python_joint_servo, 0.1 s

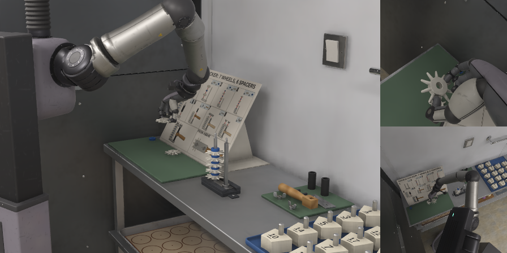R joints 141 42 8 110 -1 -40 -82, 404 -156 133, -25 9 -96, 34 94 0, 18, tips 14 18 91, 15 59 92, 5 38 54, -8 36 48. Torso joints 779. Base. Camera -977 -1277 593, 78 58 -26, 60 -80 0
arm.servo_j([2.466, 0.741, 0.143, 1.924, -0.012, -0.701, -1.437])
arm.gripper.move(0.018)
arm.move_thumb(0.014, 0.018, 0.091)
arm.move_index(0.015, 0.059, 0.092)
arm.move_middle(0.005, 0.038, 0.054)
arm.move_ring(-0.008, 0.036, 0.048)
torso.move(0.779)
base.move(0.000, 0.000, 0.000)

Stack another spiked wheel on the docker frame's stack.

arm.servo_j([2.762, 0.832, -0.099, 1.966, -0.119, -0.931, -1.492])
arm.gripper.move(0.003)
arm.move_thumb(0.014, 0.019, 0.090)
arm.move_index(0.015, 0.054, 0.091)
